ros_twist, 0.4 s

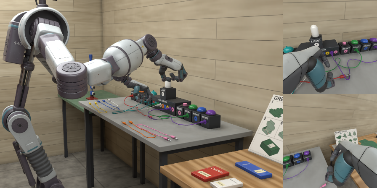R 585 -478 303, 30 36 -88, 76 -65 0, 10, tips 24 37 133, 26 80 135, 9 54 92. L 707 57 93, 5 -46 -88, -99 -11 0, 10, tips 24 -37 133, 26 -79 135, 9 -55 93. Base. Camera -358 -1963 553, 45 88 -17, 89 -46 -1

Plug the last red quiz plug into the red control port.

right_twist: {linear: {x: 0.000, y: 0.000, z: 0.000}, angular: {x: 0.00, y: 0.00, z: 0.00}}
right_gripper: {position: 0.010}
right_thumb: {thumb_x: 0.000, thumb_y: 0.000, thumb_z: 0.000}
right_index: {index_x: 0.000, index_y: 0.000, index_z: 0.000}
right_middle: {middle_x: 0.000, middle_y: 0.000, middle_z: 0.000}
left_twist: {linear: {x: 0.003, y: -0.031, z: -0.138}, angular: {x: -0.01, y: 0.06, z: 0.11}}
left_gripper: {position: 0.005}
left_thumb: {thumb_x: 0.000, thumb_y: -0.005, thumb_z: -0.002}
left_index: {index_x: 0.001, index_y: 0.005, index_z: -0.002}
left_middle: {middle_x: -0.003, middle_y: 0.000, middle_z: 0.000}
cmd_vel: {linear: {x: 0.000, y: 0.000}, angular: {z: 0.000}}
